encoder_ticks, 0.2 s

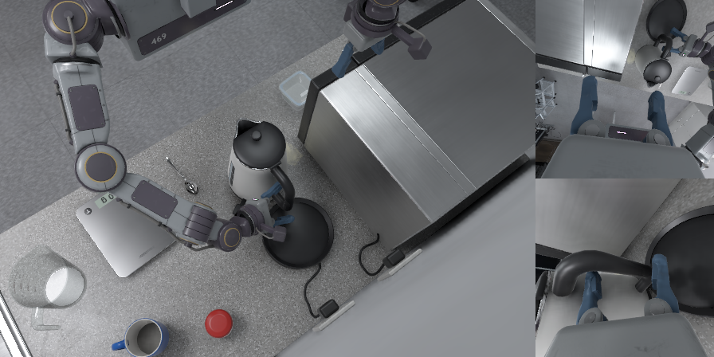R joints 69 28 82 63 19 -44 90, 465 -29 124, 0 92 -39, 78 -25 -58, 72. L joints 155 0 34 74 71 -75 -39, 399 145 459, 0 0 -100, 0 -100 0, 72. Torso joints 656. Base. Camera 668 -270 1077, -27 24 -93, 58 81 4
2833,2366,2983,2766,2268,1552,3070,72,3813,2052,2438,2891,2859,1193,1604,72,656,0,0,2048

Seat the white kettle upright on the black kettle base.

2817,2326,2985,2739,2256,1571,3075,33,3813,2053,2439,2891,2859,1194,1604,72,656,0,0,2048
